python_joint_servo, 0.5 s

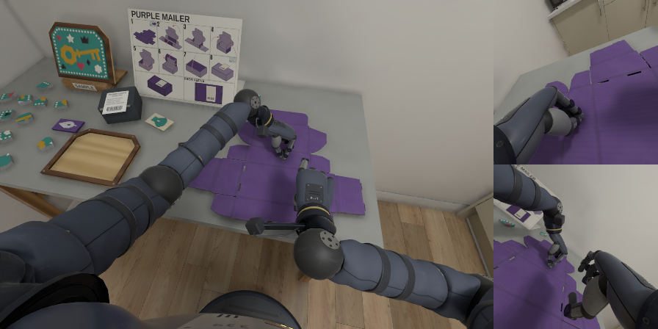R joints 32 30 -77 136 -28 -99 73, 420 -59 122, 49 0 -87, 87 0 49, 28, tips 16 18 106, 16 78 108, 6 44 74, -10 40 66, -22 39 60. L joints 47 4 -36 57 60 -74 -41, 594 -12 16, -16 -8 -98, -37 93 -2, 0, tips 15 -46 122, 24 -49 125, 5 -44 122, -10 -43 56, -22 -42 51. Torso joints 700. Base. Camera 119 14 602, 58 11 -81, 19 -98 0
right.servo_j([0.559, 0.519, -1.349, 2.380, -0.488, -1.731, 1.269])
right.gripper.move(0.028)
right.move_thumb(0.016, 0.018, 0.106)
right.move_index(0.016, 0.078, 0.108)
right.move_middle(0.006, 0.044, 0.074)
right.move_ring(-0.010, 0.040, 0.066)
right.move_little(-0.022, 0.039, 0.060)
left.servo_j([0.816, 0.074, -0.621, 1.003, 1.056, -1.290, -0.715])
left.gripper.move(0.000)
left.move_thumb(0.015, -0.046, 0.122)
left.move_index(0.024, -0.049, 0.125)
left.move_middle(0.005, -0.044, 0.122)
left.move_ring(-0.010, -0.043, 0.056)
left.move_little(-0.022, -0.042, 0.051)
torso.move(0.700)
base.move(0.000, 0.000, 0.000)

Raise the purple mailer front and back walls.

right.servo_j([0.441, 0.556, -1.489, 2.284, -0.678, -1.650, 1.418])
right.gripper.move(0.029)
right.move_thumb(0.016, 0.017, 0.107)
right.move_middle(0.006, 0.044, 0.075)
right.move_little(-0.021, 0.039, 0.060)
left.servo_j([0.812, 0.070, -0.626, 0.971, 1.051, -1.281, -0.733])
left.move_thumb(0.020, -0.075, 0.106)
left.move_index(0.019, -0.033, 0.117)
left.move_middle(0.005, -0.034, 0.116)
left.move_little(-0.022, -0.042, 0.050)
